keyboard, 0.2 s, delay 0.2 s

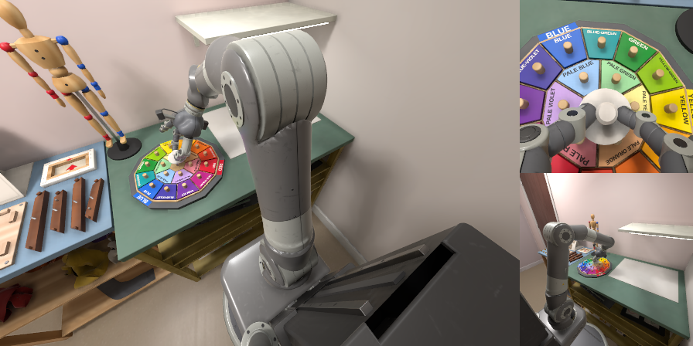R -313 467 465, -54 81 -24, -47 -6 88, 21, tips 0 -23 176, 30 117 164, 0 21 178, -30 110 169. Base. Camera 556, 0 79 61, 100 0 0

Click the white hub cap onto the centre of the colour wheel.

> a1 f10 s3 x14
